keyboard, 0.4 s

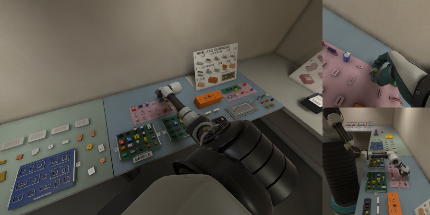R -7 702 633, -17 98 -4, -37 -3 93, 20, tips 15 29 124, 24 64 125, 6 64 125, -10 41 66, -21 39 59. Base. Head -41 52. Camera 737, 0 79 62, 100 0 0

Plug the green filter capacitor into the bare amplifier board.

> x10 thumb 0 3 0 index 0 -6 0 middle 0 -7 0
